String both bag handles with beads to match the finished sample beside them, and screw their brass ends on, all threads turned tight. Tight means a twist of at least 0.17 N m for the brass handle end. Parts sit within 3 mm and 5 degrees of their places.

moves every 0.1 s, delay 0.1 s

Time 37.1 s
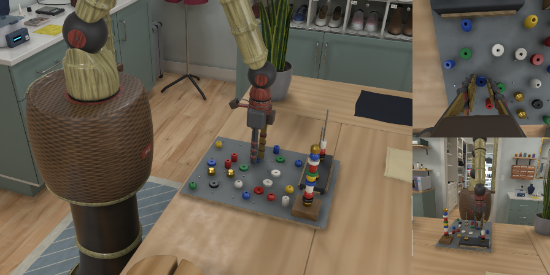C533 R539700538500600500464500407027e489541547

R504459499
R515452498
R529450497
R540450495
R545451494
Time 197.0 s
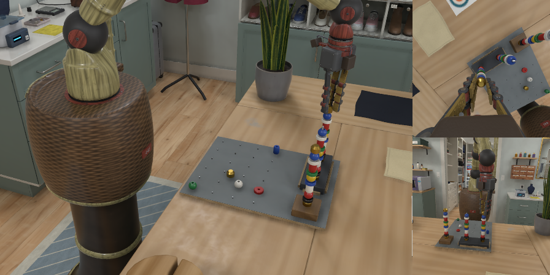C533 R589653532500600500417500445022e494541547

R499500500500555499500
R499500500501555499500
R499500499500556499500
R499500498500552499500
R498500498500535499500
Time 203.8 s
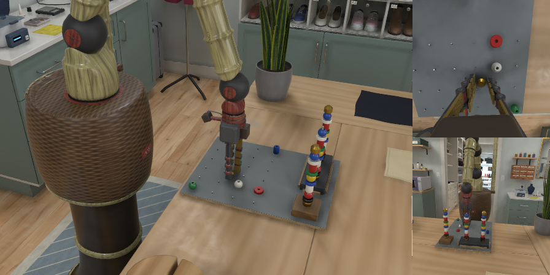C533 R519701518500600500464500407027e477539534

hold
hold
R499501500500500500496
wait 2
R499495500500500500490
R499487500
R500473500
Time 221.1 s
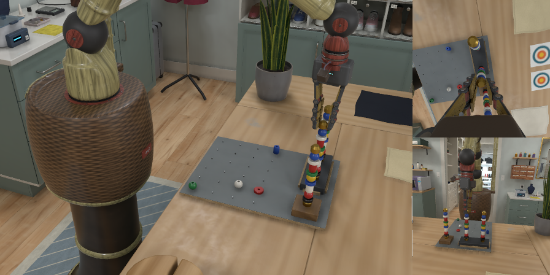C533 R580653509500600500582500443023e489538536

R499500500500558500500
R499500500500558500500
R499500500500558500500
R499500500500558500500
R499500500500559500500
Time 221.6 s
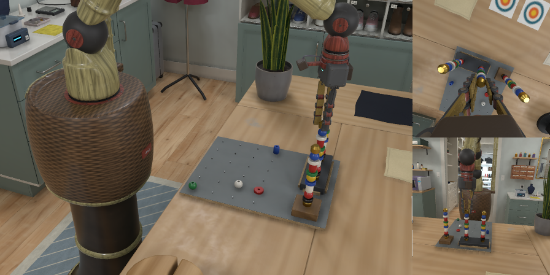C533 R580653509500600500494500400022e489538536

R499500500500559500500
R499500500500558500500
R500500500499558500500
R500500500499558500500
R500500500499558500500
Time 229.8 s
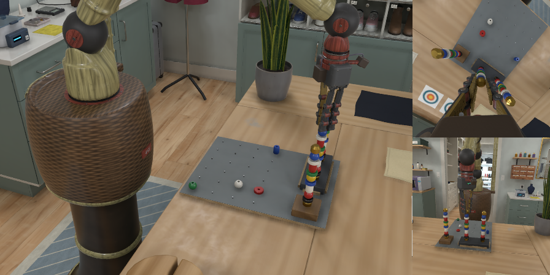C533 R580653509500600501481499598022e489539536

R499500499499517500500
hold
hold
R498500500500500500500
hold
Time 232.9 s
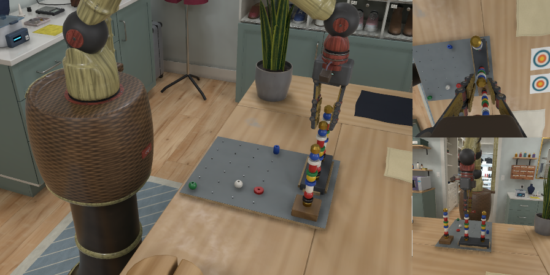C533 R580653509500600500594500467032e489539536

R498501500500442499500
R498500500500442500500
R498500500500442500500
R499500500501446500468
R499501500501463500500
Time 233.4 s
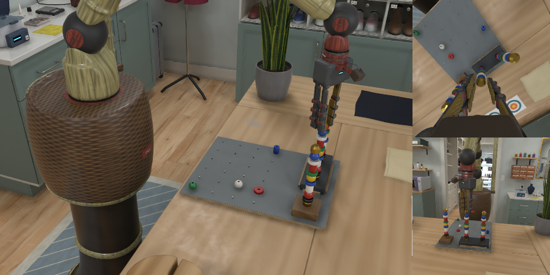C533 R580653509500600500577500564032e489539536

R499501500500486500500
R498500500500518500500
R498500500500543500500
R498500499500556500500
R499500500499558500500
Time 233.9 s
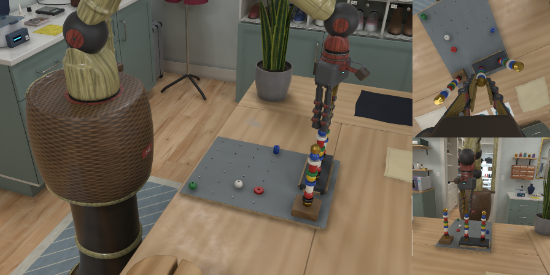C533 R580653509500600500574500567023e489539536

R499500500499558500500
R499500500500558500500
R499500500500558500500
R499500500500558500500
R499500500500558500500
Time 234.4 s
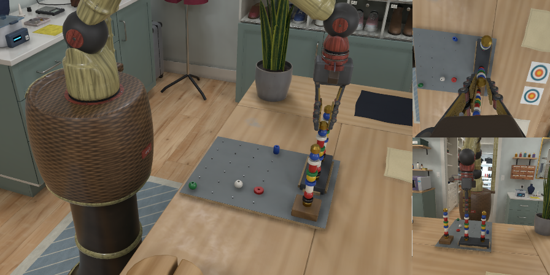C533 R580653509500600500596500471022e489539536

R499500500500558500500
R499500500500558500500
R499500500500558500500
R499500500500558500500
R499500500500558500500
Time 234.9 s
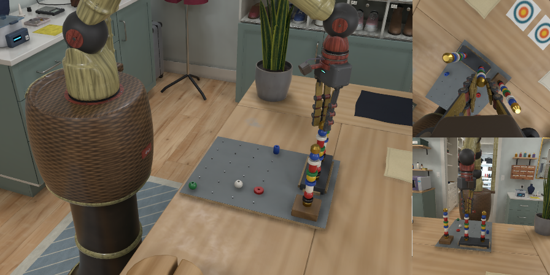C533 R580653509500600500524500403022e489539536

R499500500500558500500
R500500500500559501500
R500500500500559501500
R500500500499558500500
R499500500499558500500
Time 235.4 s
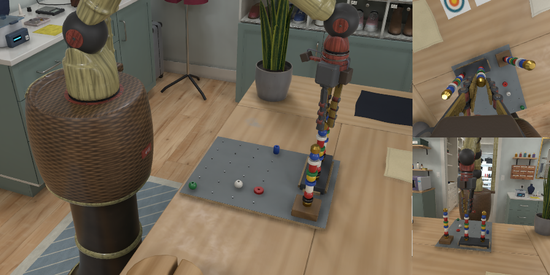C533 R580653509500600501429500430022e489539536

R499500500499558500500
R500499500500558500500
R500499500500558500500
R500499500499558500500
R499499500499558500500
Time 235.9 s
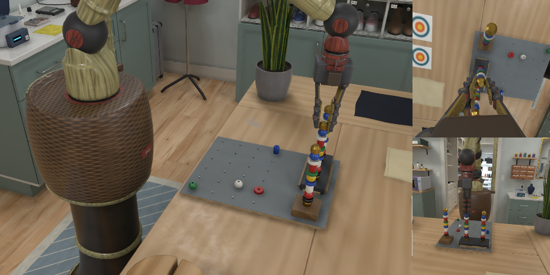C533 R580653509500600500403500525022e489539536

R499499500499558500500
R499499499500558499500
R499499499500558499500
R499499499499555500510
R499499499499537500500
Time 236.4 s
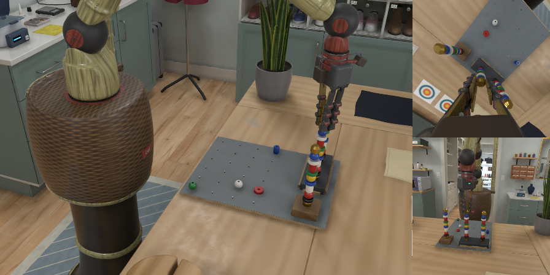C533 R580653509500600500471500596022e489539536

R499499500499517500500
hold
hold
R498501500500500500500
hold
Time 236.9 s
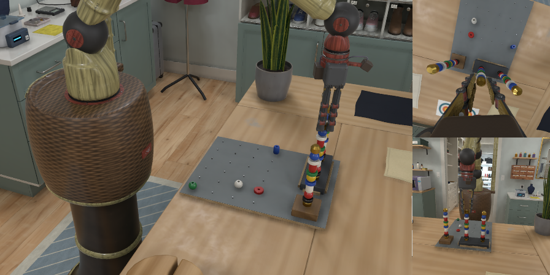C533 R580652509500600500505500600032e489539536

hold
hold
R499500500500479500500
R499500500500458499500
R499500500500447499500
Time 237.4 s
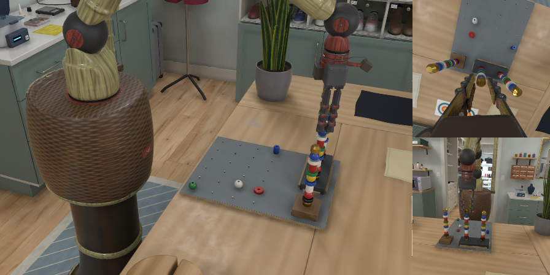C533 R580653509500600500496500600032e489539536

R498500499500446500500
R498500499500446500500
R499501500501447500500
R498501500501447500500
R498500500500446500500
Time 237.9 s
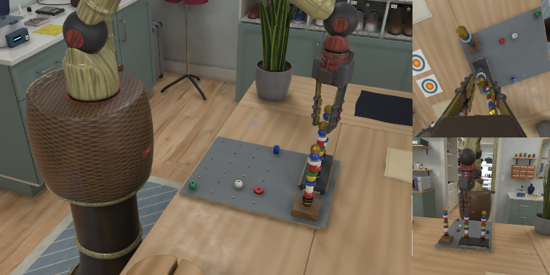C533 R580653509500600500416500555032e489539536

R498500499500446500500
R499500500500447500500
R499501500501447500500
R499500500501446500500
R498500499500446500500
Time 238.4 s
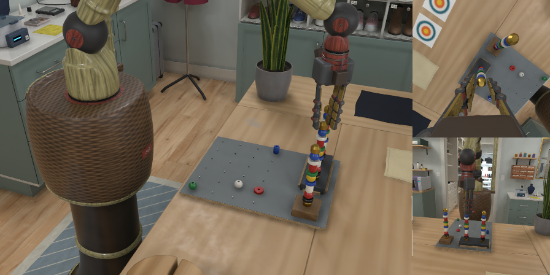C533 R580653509500600500407500464033e489539536

R499500499500447500500
R498501500500447500500
R499501500500446500500
R499500500501446500500
R499500500501450500467
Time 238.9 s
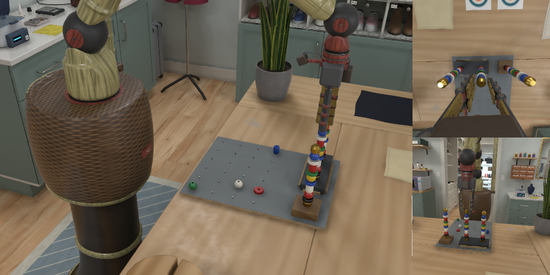C533 R580653509500600500476500403032e489539536

R498500499500466499500
R498500500500487499500
R498500500500516500500
R499501500500538500500
R499501500500549500500
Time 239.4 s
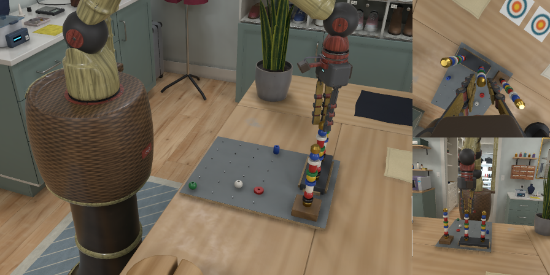C533 R580653509500600500516500401026e489539536

R499501500500552500500
R499501500500552500500
R499500500500552500500
R499500500500552500500
R499500500500552500500
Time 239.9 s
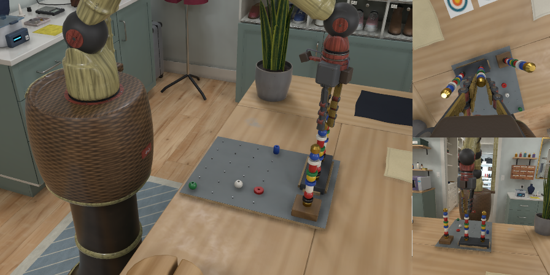C533 R580653509500600500433500426022e489539536

R499500501499552500500
R499500500500552500500
R500500500500553499500
R500500499500553499500
R499500500500552499500
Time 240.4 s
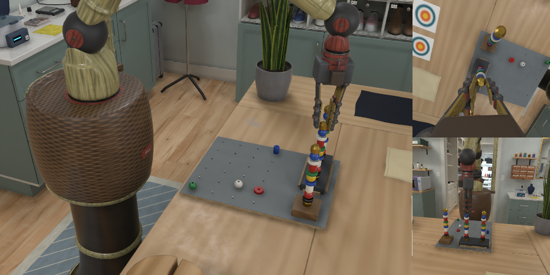C533 R580653509499600500400499507023e489539536

R499500499499549500500
R499500499499533500500
hold
R499500500500503499500
Re504497498
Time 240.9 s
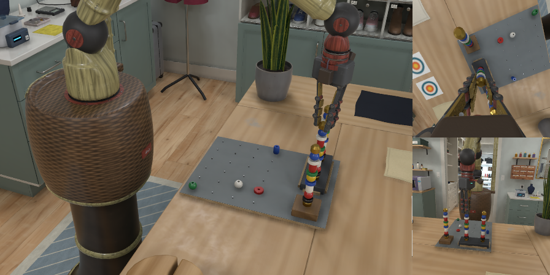C533 R580653509499600500424500565023e489539536

hold
hold
R500500499500515499500
R500500499500528499500
R499500499500535499500
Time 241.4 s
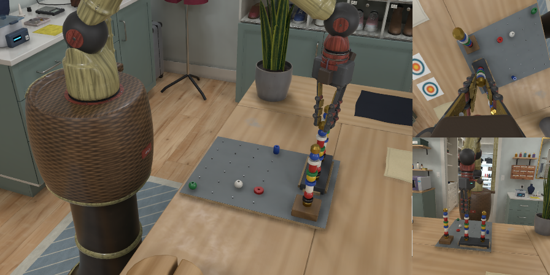C533 R580653509500600500429500570023e490538536

R499500499499534500500
R498500499499523500500
hold
hold
hold
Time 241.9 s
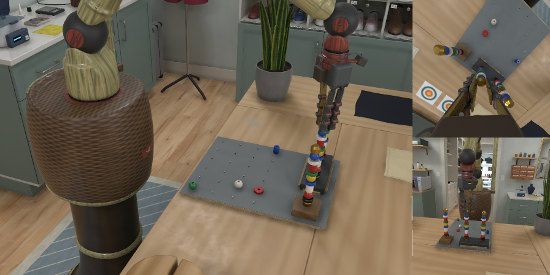C533 R580653509500600500465500594023e489538536

R499500499500501500512
hold
hold
hold
hold
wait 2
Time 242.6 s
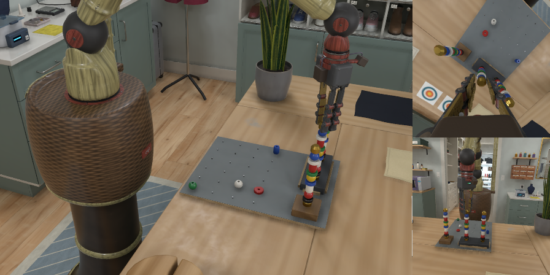C533 R580653509500600500465500594034e489538536

hold
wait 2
R498494500
R498485500
R498471500
R496464501500498500540
